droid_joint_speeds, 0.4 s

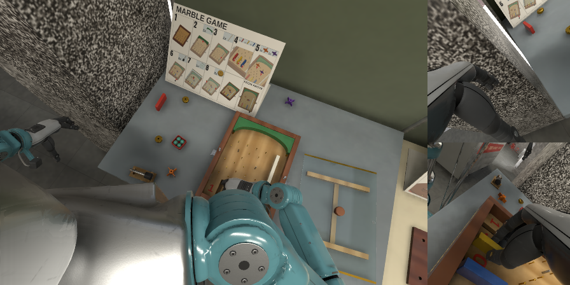R joints -50 36 16 124 77 -50 -69, 179 -289 43, 4 9 -99, 54 83 10, 10, tips 15 34 125, 21 58 126, 5 60 125. L joints 5 56 -28 131 29 -64 33, 371 241 127, 0 0 -100, -95 32 0, 96, tips 15 12 123, 21 -106 124, 4 -106 125. Torso joints 395. Base. Camera 41 -207 808, 39 -4 -92, -8 -100 1

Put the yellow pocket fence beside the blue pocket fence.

[-0.06, 0.03, 0.09, 0.13, 0.00, -0.03, 0.10, 0.77, -0.001, -0.018, 0.001, 0.000, 0.017, 0.000, 0.000, 0.016, 0.001, 0.00, 0.00, 0.00, 0.00, 0.00, 0.00, 0.00, 0.00, 0.000, 0.000, 0.000, 0.000, 0.000, 0.000, 0.000, 0.000, 0.000, 0.000, 0.000, 0.000, 0.000]
